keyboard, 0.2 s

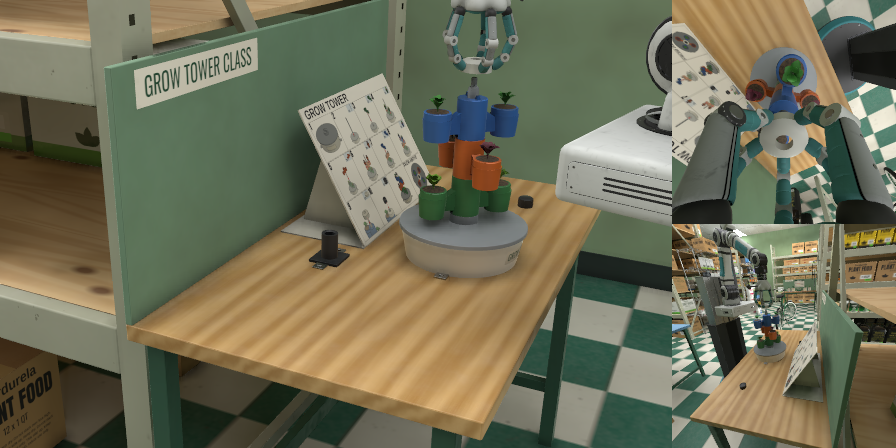R 258 273 1501, 0 100 -1, -39 -1 -92, 51, tips 0 -34 146, 32 -10 146, 20 28 146, -20 26 146, -32 -10 146. Base. Camera 655, 1 37 93, 100 -2 0

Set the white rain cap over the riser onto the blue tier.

> f2 x15
